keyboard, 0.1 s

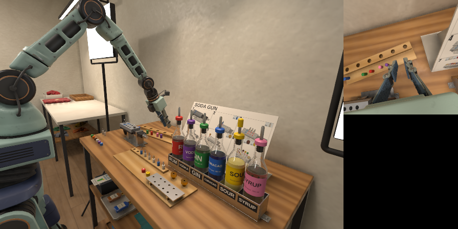R -28 294 957, 36 87 35, 69 0 -72, 22. Base. Camera 422, 0 24 97, 100 -1 0

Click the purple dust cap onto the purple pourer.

> a10 f12 w17 q1 x1
